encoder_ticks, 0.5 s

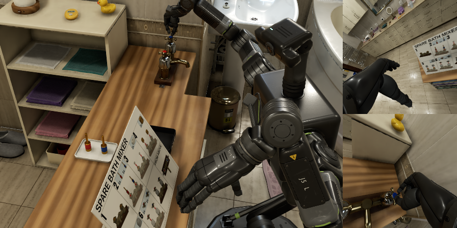R joints 141 106 -97 85 54 -91 29, 293 -750 981, 0 0 -100, 50 -86 0, 2, tips 15 35 123, 16 59 124, 6 43 73, -10 40 65, -21 39 59. L joints 130 65 -60 93 89 -115 27, 406 393 1215, 0 0 -100, -100 0 0, 96, tips 15 12 123, 21 -106 124, 4 -106 125, -13 -107 122, -28 -104 102. Torso joints 195. Base. Camera 579 870 1838, -14 -76 -64, -99 16 2
3655,3253,944,3021,2661,1008,2379,2,15,35,123,16,59,124,6,43,73,-10,40,65,-21,39,59,3523,2793,1369,3107,3059,738,2352,96,15,12,123,21,-106,124,4,-106,125,-13,-107,122,-28,-104,102,195,0,0,2048

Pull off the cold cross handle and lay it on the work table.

3626,3271,899,3049,2638,1037,2484,13,15,27,124,15,67,126,6,43,75,-10,40,67,-21,39,60,3523,2792,1369,3106,3059,737,2352,96,15,12,123,21,-106,124,4,-106,125,-13,-107,122,-28,-104,102,195,0,0,2048
